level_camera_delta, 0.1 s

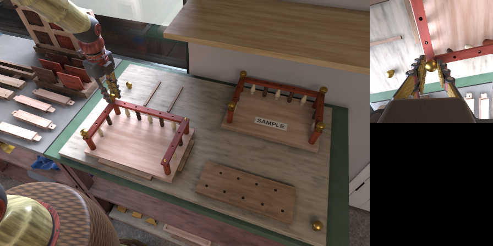R -311 676 697, 0 100 0, -52 0 -86, 24. Camera 1623, -4 77 63, 100 5 0

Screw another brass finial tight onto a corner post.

R500499500501556500490
